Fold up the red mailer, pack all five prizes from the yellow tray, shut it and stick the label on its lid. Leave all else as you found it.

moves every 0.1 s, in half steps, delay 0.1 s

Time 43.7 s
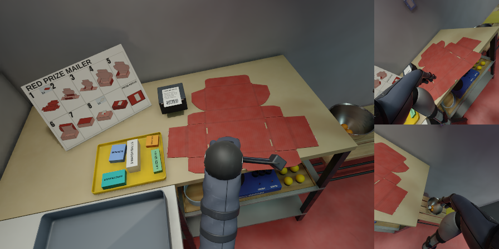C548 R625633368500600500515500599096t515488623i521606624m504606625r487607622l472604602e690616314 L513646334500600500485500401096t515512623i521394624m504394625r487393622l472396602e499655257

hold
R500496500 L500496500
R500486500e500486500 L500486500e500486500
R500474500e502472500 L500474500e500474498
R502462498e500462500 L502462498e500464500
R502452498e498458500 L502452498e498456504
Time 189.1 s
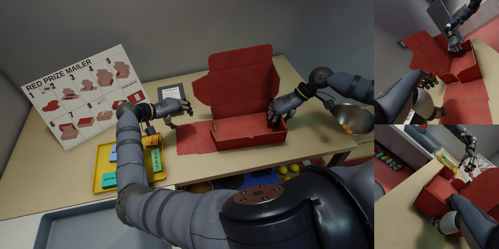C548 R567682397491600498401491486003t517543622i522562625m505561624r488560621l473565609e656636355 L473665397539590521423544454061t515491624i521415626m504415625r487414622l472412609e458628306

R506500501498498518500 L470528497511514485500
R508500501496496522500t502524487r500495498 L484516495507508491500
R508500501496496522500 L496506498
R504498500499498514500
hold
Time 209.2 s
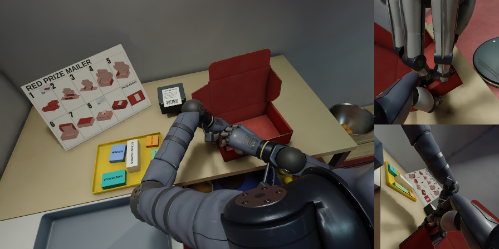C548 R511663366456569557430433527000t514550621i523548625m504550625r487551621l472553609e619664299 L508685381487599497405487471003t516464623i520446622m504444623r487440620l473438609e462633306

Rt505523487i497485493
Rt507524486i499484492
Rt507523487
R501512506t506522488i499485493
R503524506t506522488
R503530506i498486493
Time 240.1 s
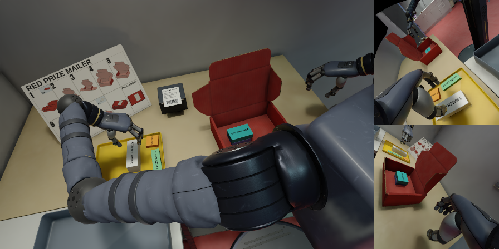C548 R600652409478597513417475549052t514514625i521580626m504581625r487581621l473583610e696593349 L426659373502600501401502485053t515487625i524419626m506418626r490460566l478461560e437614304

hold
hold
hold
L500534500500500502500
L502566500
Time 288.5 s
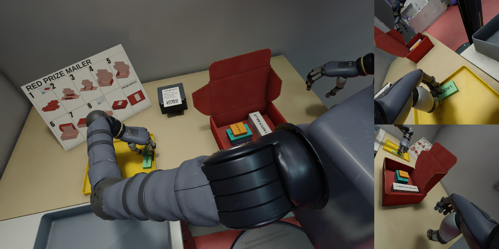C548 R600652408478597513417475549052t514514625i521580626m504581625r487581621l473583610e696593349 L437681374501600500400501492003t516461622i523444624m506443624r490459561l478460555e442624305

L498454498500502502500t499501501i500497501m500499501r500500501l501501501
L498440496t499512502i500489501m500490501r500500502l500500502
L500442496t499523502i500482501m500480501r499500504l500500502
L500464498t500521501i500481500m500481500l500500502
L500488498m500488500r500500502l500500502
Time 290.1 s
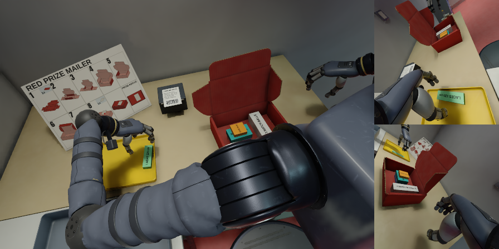C548 R600652408478597513416475549052t514514625i521580626m504581625r487581621l473583610e696593349 L437666373499600500429499429070t515496624i523410625m506410625r490460566l479461560e437617281

L502492502502420500500t500510500i500492500m500490500
L502492500502422498500t500506500m500494500
L504492500502424498500t500510498i500490499m500489500e505496468
L502492502502438500500e512520481
L500498502500468500500t500505499
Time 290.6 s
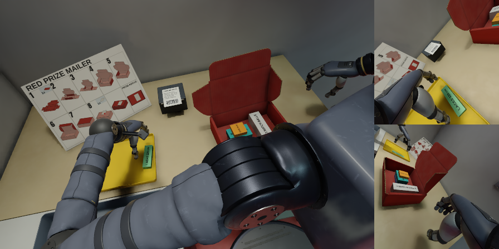C548 R600653408478597513417475549052t514514625i521580626m504581625r487581621l473583610e696593349 L438664374500600500495500400096t515509624i524397625m506397625r490460566l479461560e436612270

hold
hold
L500500500500500500500
hold
hold
L501530494510500499500
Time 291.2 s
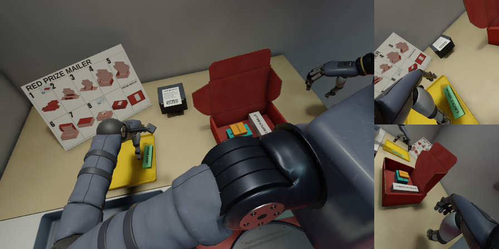C548 R600652408478597513417475549052t514514625i521580626m504581625r487581621l473583610e696593349 L438664374499600500503500400096t515512623i524394624m506393625r490460566l479461560e437612270

L499558488518500500500
L499566484516500501500
L499558490512500501500
L500554498
L500548502
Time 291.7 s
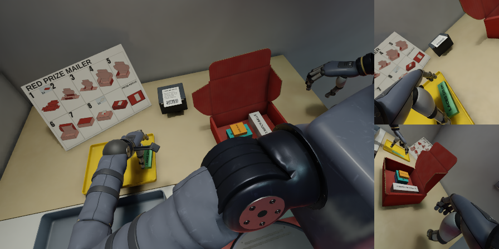C548 R600652408478597513417475549052t514514625i521580626m504581625r487581621l473583610e696593349 L437678372499599512503512401096t515512623i524394624m506393625r490460566l479461560e442620264

L501530506496500500500
L499514510492500501500
L499508510486500501500
L499508506482500498500
L500506502486500499500
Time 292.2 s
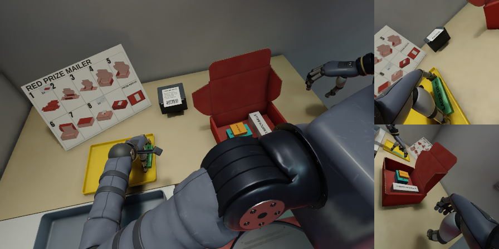C548 R600652408478597513417475549052t514514625i521580626m504581625r487581621l473583610e696593349 L437684374499600504503504400096t515512623i524394624m506393625r490460566l479461560e442623270

hold
hold
Li500503501m500505500
hold
L500502500m500506500
Lm500507501
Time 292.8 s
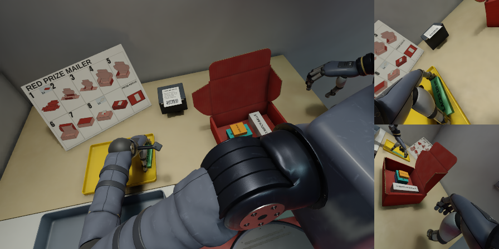C548 R600652409478597513417475549052t514514625i521580626m504581625r487581621l473583610e696593349 L437685374500600500503500400096t515513623i524395625m506397625r490460566l479461560e442623271

hold
Lt500498501i500503501m500502501
Lt500492503i500505502m500504501r500500499l500500499
Lt500486504i500507502m500506501r500500497l500500497
L500500500t500483504i500509502m500508500l501500497
Lr500500497
L500500498r500500497l501499498
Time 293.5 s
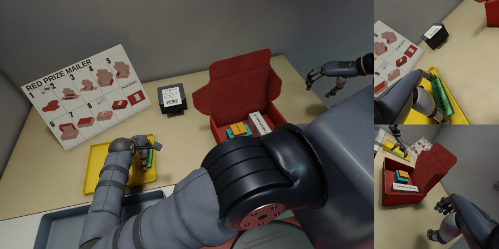C548 R600652408478597513417475549052t514514625i521580626m504581625r487581621l473583610e696593349 L437684374500600500503500400096t515512623i524397625m506400625r490460563l479461557e442623271

L500500498500498500500l500500498
L504500500500488500500t501484504r500500497l500500498
L510500503500480500500r500500497l500500498
L516502501500484500500
L520502502498492500500i499505501m500504500r500499498l500499498
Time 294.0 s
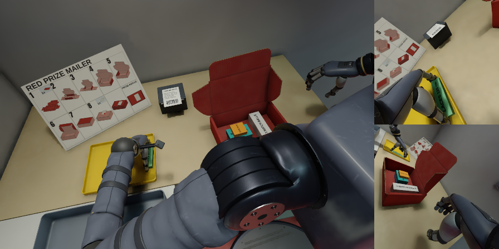C548 R600652408478597513417475549052t514514625i521580626m504581625r487581621l473583610e696593349 L439684374500600501513501401096t515513623i524399626m506401625r490460559l479460554e444626270

L524502502498496500500
L526502502
L526502502r500499498l500499499
L524502502
L516500501
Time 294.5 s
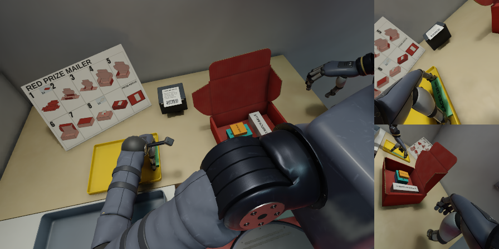C548 R600652408478597513417475549052t514514625i521580626m504581625r487581621l473583610e696593349 L445684374500600500516500401096t514513623i523398626m506401625r490459557l478459552e446629271

L506496501r499498499l500499499
L498472500
L494438499
L498412500t501482504i500505501m500508501
L508400501t500492501i500503499m500506500
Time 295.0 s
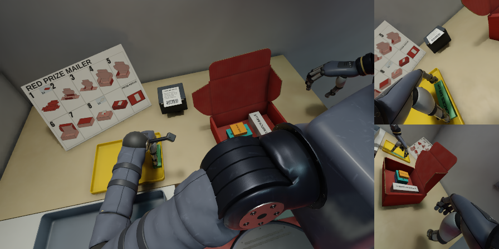C548 R600652409478597513417475549052t514514625i521580626m504581625r487581621l473583610e696593349 L446675374500600500516500401078t516498627i523407628m506405625r490457556l478458551e443624270

L540408504500498500500
L496528500500500500500t499509497i501492497m500505500r500503510l501503509
Li501495498m500505500
L484530497t499508498i501500499m500505500
Lt500500499m500505500
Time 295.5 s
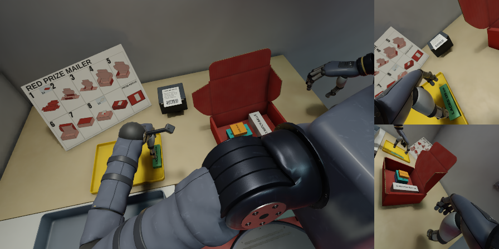C548 R600652409478597513417475549052t514514625i521580626m504581625r487581621l473583610e696593349 L447670375500600500516500401077t515501625i524404626m506413625r490460565l479461559e442623271

Lt500497500i500504500m500505500
Li500504500m500505500
Lt500496500i500504500m500505500
Li500504500m500505500
Lt500497500i500504500m500505500
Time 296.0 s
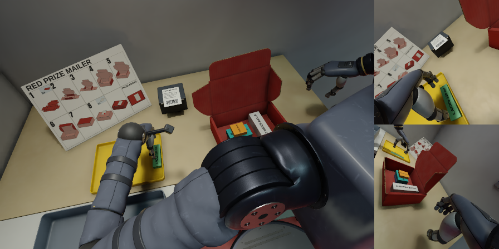C548 R600652409478597513417475549052t514514625i521580626m504581625r487581621l473583610e696593349 L446670375500600500516500401067t515498625i524411626m506421625r490460566l479461560e442623270

Lt500496500i500504500m500505500
Li500505500m500505500
Lt500497500i500505500m500505500
Lt500496500i500505500m500505500
Lt500496500i500505500m500505500
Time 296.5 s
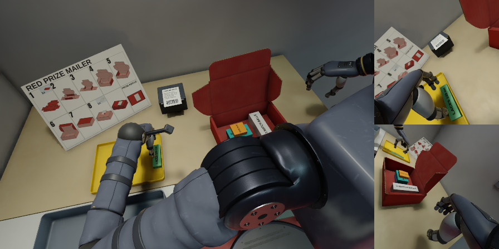C548 R600652409478597513417475549052t514514625i521580626m504581625r487581621l473583610e696593349 L446670374500600500516500401055t515493625i524418626m506428625r490460566l479461560e442623270

Lt500496500i500505500m500505500
Lt500496500i500505500m500505500
Lt500495500i500505500m500505500
Lt500495500i500505500m500505500
Lt500495500i500505500m500505500
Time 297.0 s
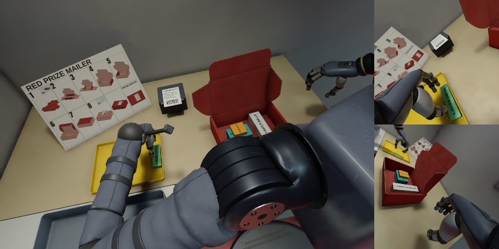C548 R600652409478597513417475549052t514514625i521580626m504581625r487581621l473583610e696593349 L446670374500600500516500401042t515487625i524425626m506435625r490460566l479461560e442623270

Lt500494500i500505500m500505500
Lt500494500i500506500m500505500
Lt500494500i500506500m500505500
Lt500494500i500506500m500505500
Lt500494500i500506500m500505500
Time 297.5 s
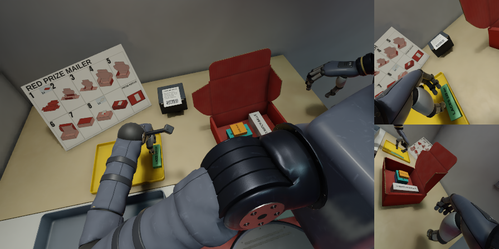C548 R600652409478597513417475549052t514514625i521580626m504581625r487581621l473583610e696593349 L446670374500600500516500401026t515479625i524433626m506443626r490460566l479461560e442623270

Lt500493500i500506500m500505500
Lt500493500i500506500
Lt500493500i500506500
Lt500493500i500506500
Lt500493500i500506500
